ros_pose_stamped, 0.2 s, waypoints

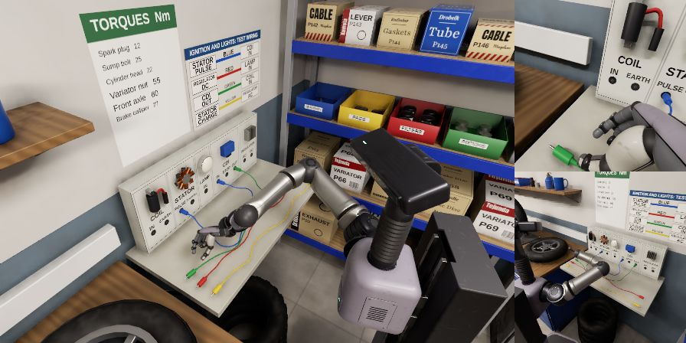R 567 -24 60, 25 57 -78, 93 -37 3, 14, tips 12 21 105, 13 58 105, 5 37 62, -8 34 55. Base. Camera 234 553 810, 20 -80 -56, -97 -25 1
pose: {position: {x: 0.5670, y: -0.0241, z: 0.0600}, orientation: {x: -0.778, y: -0.536, z: -0.279, w: 0.172}}
gripper: {position: 0.0143}
thumb: {thumb_x: 0.0123, thumb_y: 0.0205, thumb_z: 0.1049}
index: {index_x: 0.0131, index_y: 0.0581, index_z: 0.1054}
middle: {middle_x: 0.0052, middle_y: 0.0367, middle_z: 0.0619}
ring: {ring_x: -0.0084, ring_y: 0.0339, ring_z: 0.0550}
base: {forward: 0.0000, left: 0.0000, turn_left: 0.000}

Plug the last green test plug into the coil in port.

pose: {position: {x: 0.5673, y: -0.0207, z: 0.0478}, orientation: {x: -0.789, y: -0.498, z: -0.304, w: 0.191}}
gripper: {position: 0.0140}
thumb: {thumb_x: 0.0122, thumb_y: 0.0206, thumb_z: 0.1049}
index: {index_x: 0.0130, index_y: 0.0572, index_z: 0.1055}
middle: {middle_x: 0.0056, middle_y: 0.0361, middle_z: 0.0621}
ring: {ring_x: -0.0083, ring_y: 0.0337, ring_z: 0.0546}
base: {forward: 0.0001, left: 0.0002, turn_left: 0.000}
